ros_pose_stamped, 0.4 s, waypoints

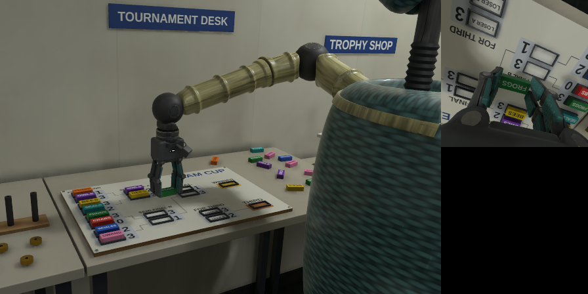R 678 75 67, 1 0 -100, 10 99 0, 55. Base. Camera -266 729 545, 71 -64 -29, -66 -75 5
pose: {position: {x: 0.6779, y: 0.0749, z: 0.0670}, orientation: {x: 0.051, y: 0.999, z: 0.000, w: 0.003}}
gripper: {position: 0.0550}
base: {forward: 0.0000, left: 0.0000, turn_left: 0.000}

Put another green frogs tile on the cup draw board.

pose: {position: {x: 0.6557, y: 0.1247, z: 0.0544}, orientation: {x: 0.095, y: 0.995, z: 0.002, w: 0.001}}
gripper: {position: 0.0442}
base: {forward: -0.0001, left: 0.0000, turn_left: 0.000}
